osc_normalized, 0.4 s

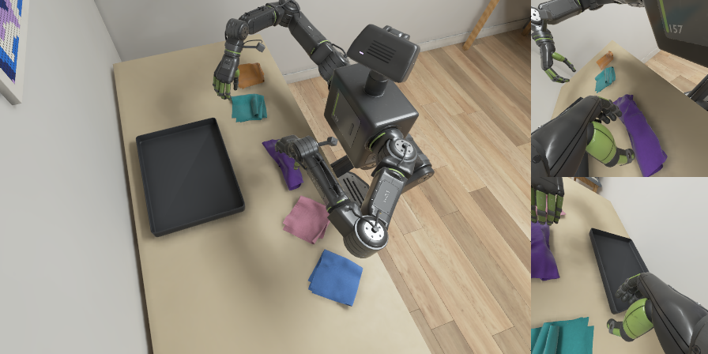R 430 -291 949, -1 1 -100, 71 71 0, 41, tips 15 19 124, 21 75 125, 4 75 125, -12 76 122, -28 78 109. L 306 36 890, 0 -1 -100, 2 100 -1, 63, tips 15 -8 125, 21 -86 126, 4 -86 126, -13 -87 122, -28 -89 109. Base. Camera 619 626 1835, -18 -49 -85, -94 33 0

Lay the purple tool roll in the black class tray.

[0.000, 0.000, 0.000, 0.000, 0.000, 0.000, 0.14, 0.000, 0.000, 0.000, 0.000, 0.000, 0.000, 0.000, 0.000, 0.000, 0.000, 0.000, 0.000, 0.000, 0.000, 0.000, 0.005, -0.053, -0.011, 0.002, -0.003, 0.449, -0.54, 0.000, 0.024, 0.000, 0.000, -0.026, 0.000, 0.000, -0.026, 0.000, 0.000, -0.026, 0.000, 0.000, -0.021, -0.006, 0.000, 0.000, 0.000]
